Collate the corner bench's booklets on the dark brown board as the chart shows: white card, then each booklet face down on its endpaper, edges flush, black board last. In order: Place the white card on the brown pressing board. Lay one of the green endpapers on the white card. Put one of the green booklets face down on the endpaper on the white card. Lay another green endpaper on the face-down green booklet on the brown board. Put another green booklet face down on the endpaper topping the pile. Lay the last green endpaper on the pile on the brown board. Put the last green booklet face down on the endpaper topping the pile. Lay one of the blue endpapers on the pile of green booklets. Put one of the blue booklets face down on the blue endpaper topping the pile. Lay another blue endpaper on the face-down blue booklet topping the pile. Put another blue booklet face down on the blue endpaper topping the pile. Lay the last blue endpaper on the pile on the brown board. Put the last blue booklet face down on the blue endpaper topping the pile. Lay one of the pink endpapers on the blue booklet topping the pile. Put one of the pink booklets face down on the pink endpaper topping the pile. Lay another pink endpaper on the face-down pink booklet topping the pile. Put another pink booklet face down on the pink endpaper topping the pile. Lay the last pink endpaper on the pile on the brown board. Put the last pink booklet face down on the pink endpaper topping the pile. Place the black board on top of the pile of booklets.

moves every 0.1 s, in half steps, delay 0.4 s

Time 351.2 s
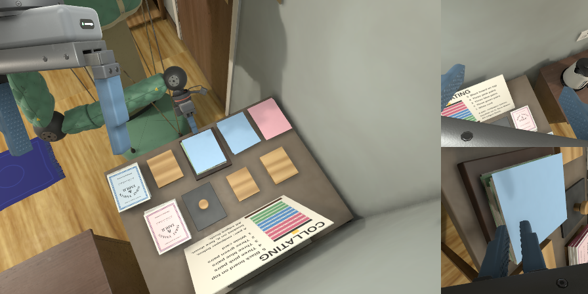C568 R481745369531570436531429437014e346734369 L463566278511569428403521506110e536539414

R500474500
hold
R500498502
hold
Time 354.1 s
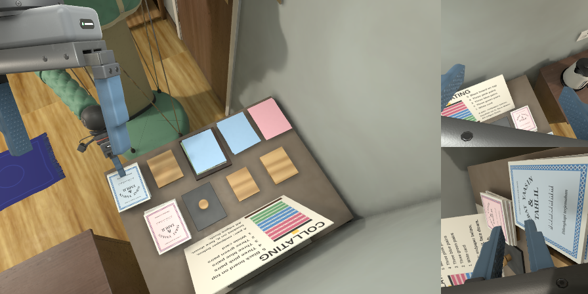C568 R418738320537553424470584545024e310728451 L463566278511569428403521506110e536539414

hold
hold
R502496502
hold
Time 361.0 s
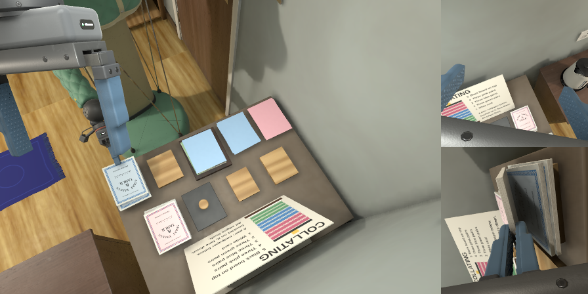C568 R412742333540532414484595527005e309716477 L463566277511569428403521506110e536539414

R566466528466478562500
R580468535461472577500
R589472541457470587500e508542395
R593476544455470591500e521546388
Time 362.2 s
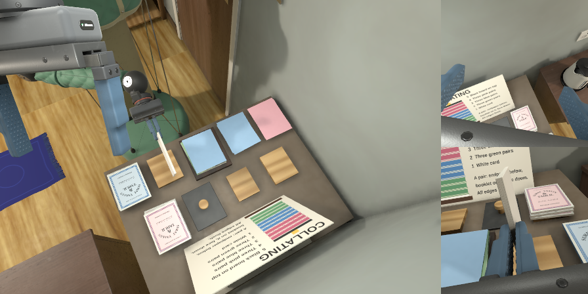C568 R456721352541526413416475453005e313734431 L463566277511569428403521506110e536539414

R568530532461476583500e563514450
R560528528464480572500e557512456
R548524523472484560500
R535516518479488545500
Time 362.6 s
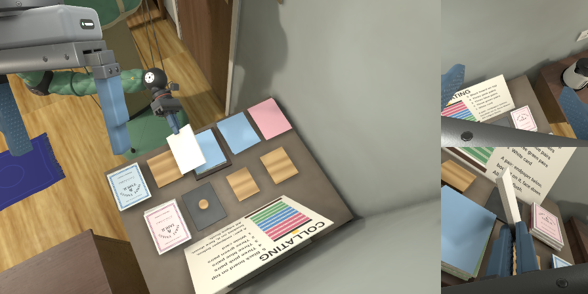C568 R472727359541524412461418459005e325738419 L463566277511569428403521506110e536539414

R521508513488492527500
hold
hold
hold
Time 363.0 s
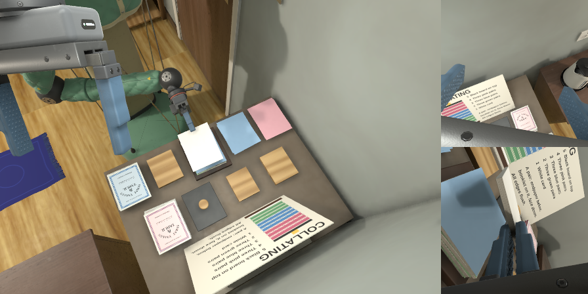C568 R482733364541523412506403477005e335740412 L463566278511569428402521506110e536539414

R498512502494500496500
R498528502490500495500
R498538502490500495500
R498538502490500495500
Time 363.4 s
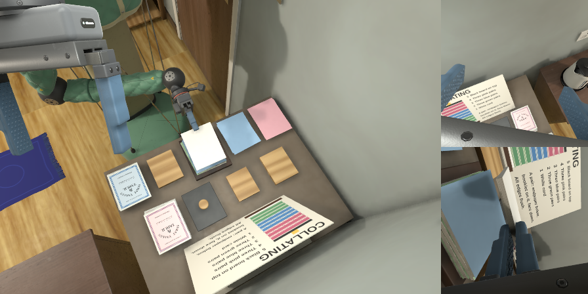C568 R483733364541523412510403479005e336740412 L463566278511569428403521506110e536539414

R498532502
R498524502
R498512502
hold
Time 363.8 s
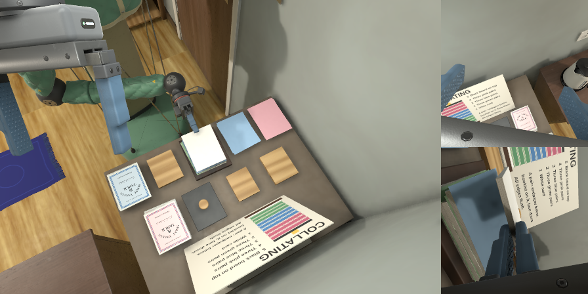C568 R483739364542516411507401485005e334740411 L463566278511569428402521506110e536539414

hold
R500498502500500500514
R500498502500500500509
hold
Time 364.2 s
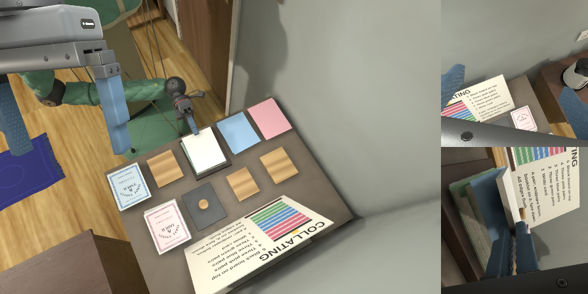C568 R483744365542514410506401487005e334740410 L463566278511569428403521506110e536539414

R498498500
hold
hold
R498498502502500500500
R498500502516500507500e508500505
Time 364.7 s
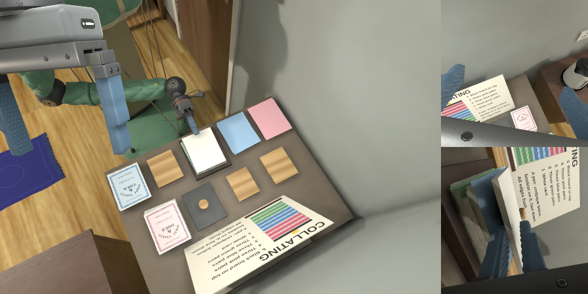C568 R483744364542514410506401487014e334740410 L463566278511569428402521506110e536539414

R498502504533500514500
R498502506543500519500
R497502510545500521500
R493498518535500516500
R490492527523500511500
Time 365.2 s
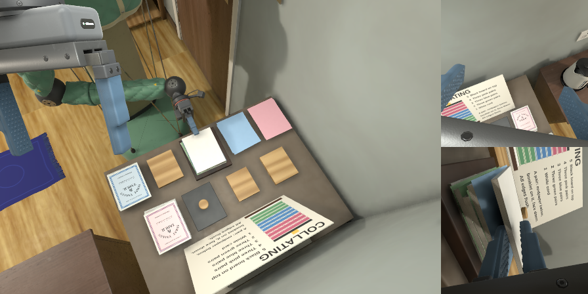C568 R483744364541523412509403479014e334739412 L463566278511569428403521506110e536539414

R489476521517500509500
R495452508519500509500
R498438502518500507500
R500442502514500507500
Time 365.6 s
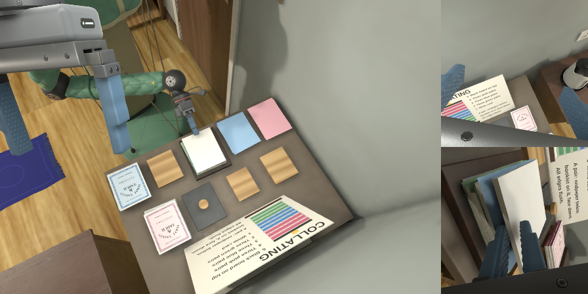C568 R482745366537549421521413455014e338740419 L463566278511569428402521506110e536539414

R500462502
R498484500
R498496502500500500500
hold
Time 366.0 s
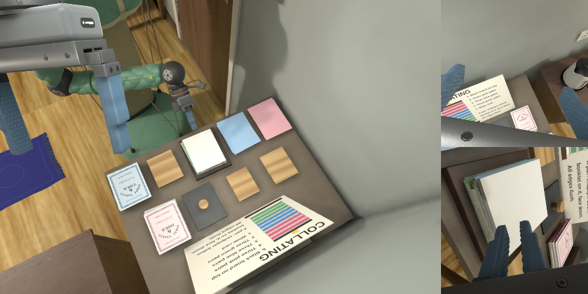C568 R481736369534562430526422444014e344740423 L463566278511569428402521506110e536539414

R496500496502500500500
R482508471508500504500
R468518440516500507500e500504462
R457524418525500511500e499504450
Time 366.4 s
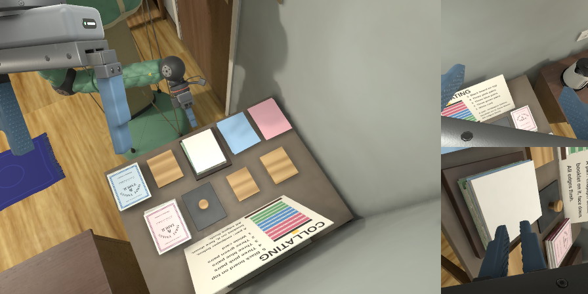C568 R481733369533564431528423442014e345740423 L463566278511569428402521506110e536539414

R450528411527500512500
R457532422523500511500
R468536442516500507500
R482538469508500504500
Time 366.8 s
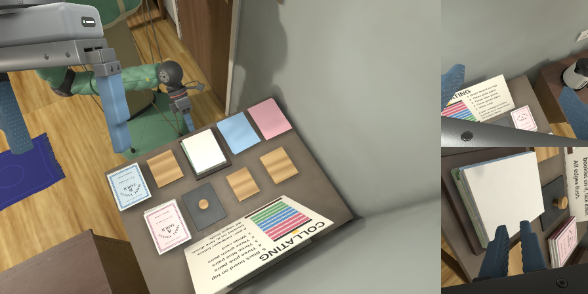C568 R478735363531569435530428437014e344740420 L463565278511569428402521506110e536539414

R495540488502500502500
R500540500
R502530500
R502518504
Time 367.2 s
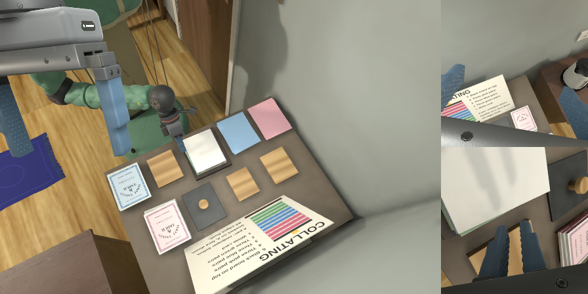C568 R469743345525582448535442426014e342740411 L463566277511569428403521506110e536539414

R506504508
R507498512
R507496512
R504496508
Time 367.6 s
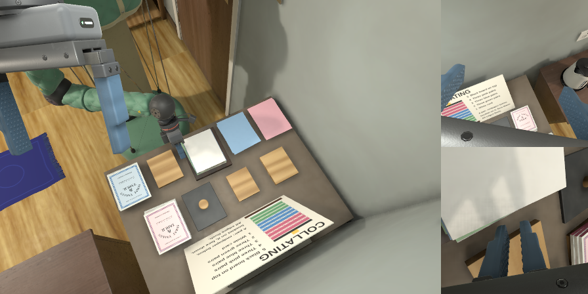C568 R470751344525582448535443426014e340740412 L463565278511569428403521506110e536539414

hold
R496492500
R492482498
R494462500
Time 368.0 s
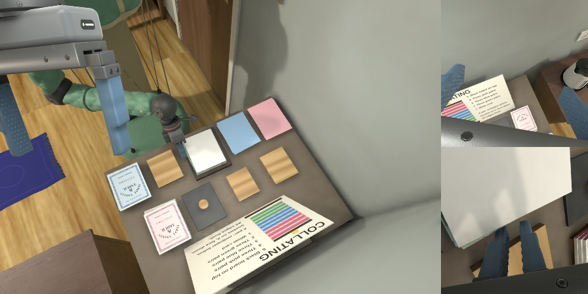C568 R471751346525582448535443426014e341740412 L463566278511569428403521506110e536539414

R500446506
R519452517
R540468530498500500500
R563482544494500498500
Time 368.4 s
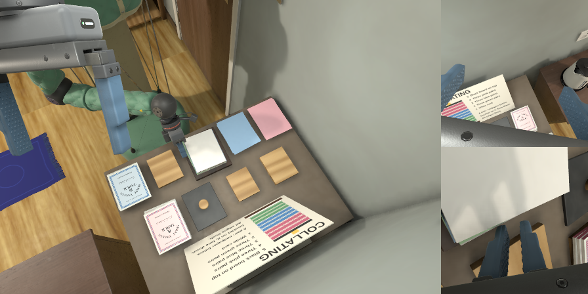C568 R470749346525582448535443426014e341740412 L463566278511569428403521506110e536539414

R583486553494500496500
R594488558494500496500
R592490556492500496500
R577490549
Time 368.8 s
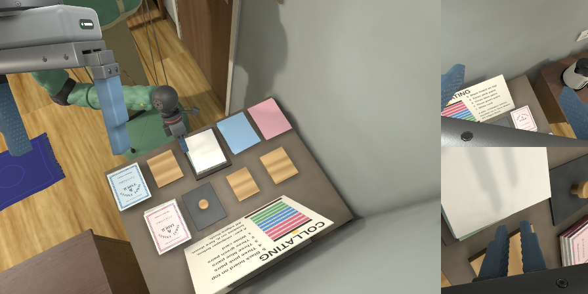C568 R476741350525581448535442427014e350741413 L463566278511569428403521506110e536539414

R558492536496500498500
R531494522
hold
hold
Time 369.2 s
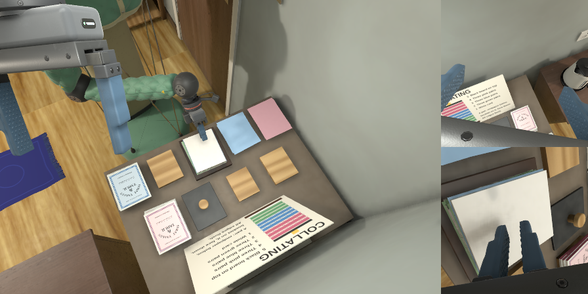C568 R493739360527578444534438429014e362740416 L463566278511569428402521506110e536539414

hold
R498498500
hold
R498500500
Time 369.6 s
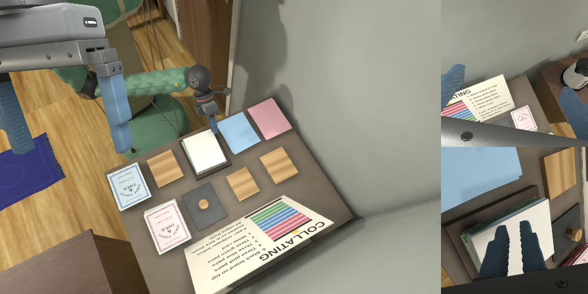C568 R501738365527577442533436431014e369740418 L463566278511569428402521506110e536539414

hold
hold
hold
R473498480
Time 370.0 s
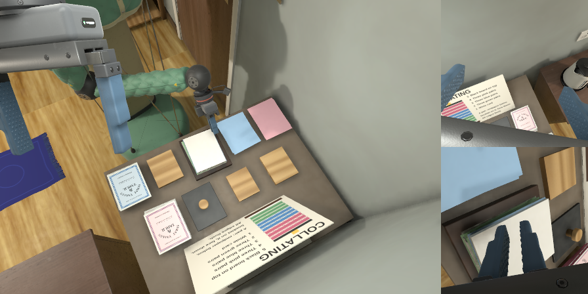C568 R501739365527577442533436431014e369740418 L463566278511569428402521506110e536539414

R445500459504500500500e465504486
R422504443506500502500
R414504437506500502500
R408508432506500504500
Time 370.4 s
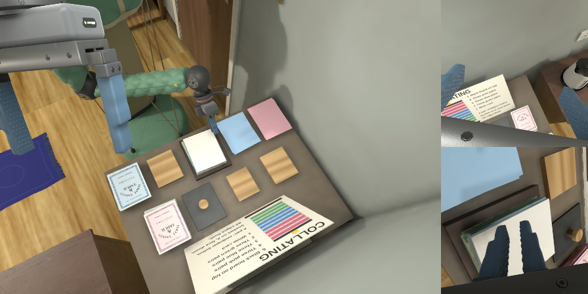C568 R501739365527577442533436431014e369740418 L463566278511569428402521506110e536539414

R414508435506500504500
R433510448504500504500
R454512465502500502500
R477522481
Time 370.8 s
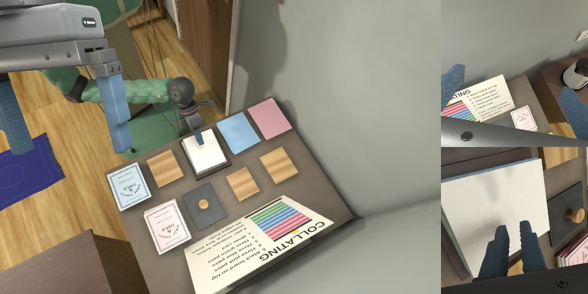C568 R485740353527580445534439428014e357741415 L463566278511569428402521506110e536539414

R492532493
R498534498
R498528500
R502514504
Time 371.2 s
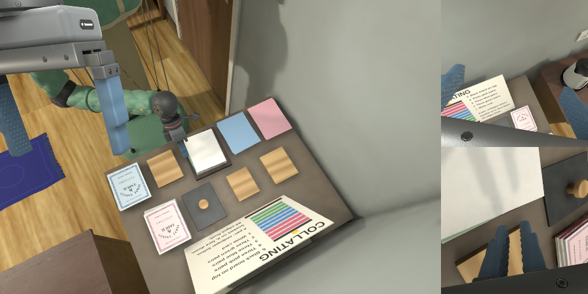C568 R472744342525582448535442426014e345741409 L463566277511569428403521506110e536539414

R506504508
R509498509
R507498510
R504498506
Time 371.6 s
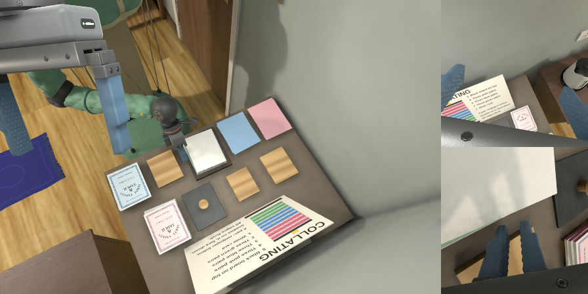C568 R472750342525582448535442426014e343740410 L463566278511569428403521506110e536539414

hold
R496492500
R490482499
R492464502
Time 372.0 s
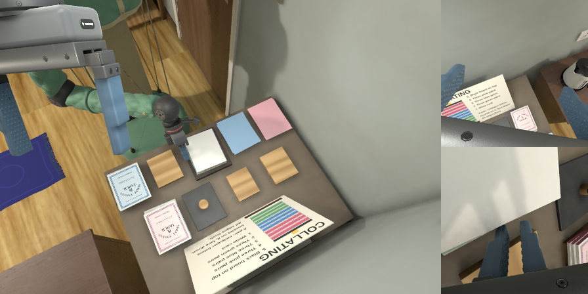C568 R473750343525582448535442426014e344741410 L463566278511569428403521506110e536539414

R501450510
R521456521
R540478534
R563490548498500498500
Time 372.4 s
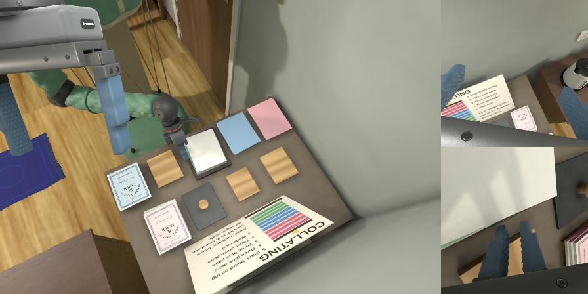C568 R472747343525582448535442426014e344741410 L463566278511569428403521506110e536539414

R580492559496500498500
R592492566496500498500e586496529
R592494562496500498500
R580496555496500498500
